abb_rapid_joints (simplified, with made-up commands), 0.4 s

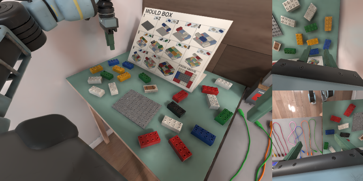R joints 153 32 -88 108 -59 99 -101, 417 -115 209, 0 0 -100, 0 100 0, 110. L joints 144 50 -100 59 98 -103 -20, 599 469 142, -2 0 -100, 49 87 0, 45. Torso joints 319. Base. Head 35 44. Camera 209 47 373, 59 41 -69, 57 -82 0
T_ROB_R: MoveAbsJ [153.4,32.4,-87.7,108.3,-59.3,99.0,-101.0], v10, fine, tool0;
T_ROB_R: g_MoveTo 110.0;
T_ROB_L: MoveAbsJ [143.8,49.8,-100.1,59.4,98.5,-102.9,-19.8], v10, fine, tool0;
T_ROB_L: g_MoveTo 44.8;
Set_torso [319.0];
Set_base [0.0,0.0,0.0];
Set_head [34.7,43.9];

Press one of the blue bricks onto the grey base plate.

T_ROB_L: MoveAbsJ [135.3,43.5,-99.4,40.1,95.8,-96.9,-33.0], v300, fine, tool0;
Set_base [-0.1,0.1,0.0];
